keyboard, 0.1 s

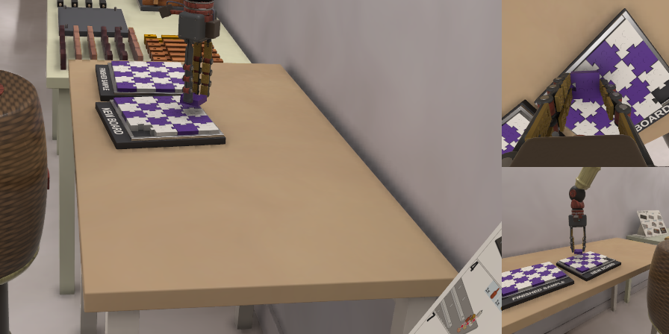R -77 577 1782, 1 100 0, -39 1 -92, 44. Base. Camera 659, 3 39 92, 100 -9 0

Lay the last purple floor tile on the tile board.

> a15 f2 s21 e7 x5
